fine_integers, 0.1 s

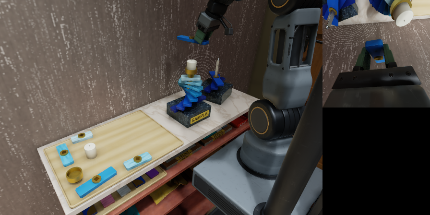R 487 -153 350, 39 6 -92, -13 99 1, 35. Base. Camera -124 563 581, 66 -53 -53, -63 -78 -1
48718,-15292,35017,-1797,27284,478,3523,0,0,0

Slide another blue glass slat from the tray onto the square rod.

48151,-20857,33211,110,27332,83,129,-2,0,-3
